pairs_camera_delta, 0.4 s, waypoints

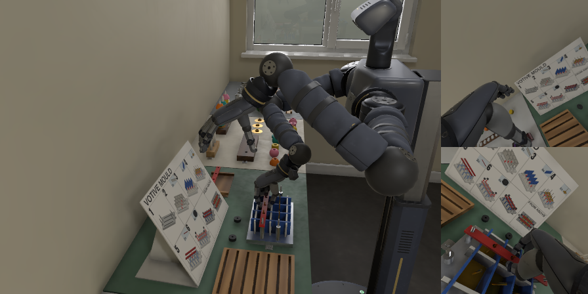R 155 199 1347, 0 91 42, -98 -7 16, 6, tips 16 32 124, 16 61 125, 7 45 63, -10 43 56, -22 42 51. L 21 -2 943, 1 91 41, 98 6 -16, 96, tips 15 12 123, 21 -106 124, 4 -106 125, -13 -107 122, -28 -104 102. Base. Camera 813, -1 -91 -41

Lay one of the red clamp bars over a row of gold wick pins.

R: position x=+0 y=+0 z=+0 grip=+6 thumb thumb_x=+0 thumb_y=-3 thumb_z=+0 index index_x=-1 index_y=+4 index_z=+0 middle middle_x=+0 middle_y=+0 middle_z=+0 ring ring_x=+0 ring_y=+0 ring_z=+0 little little_x=+0 little_y=+0 little_z=+0 | L: position x=+0 y=+0 z=+0 | base forward=+0 left=+0 turn_left=+0.0
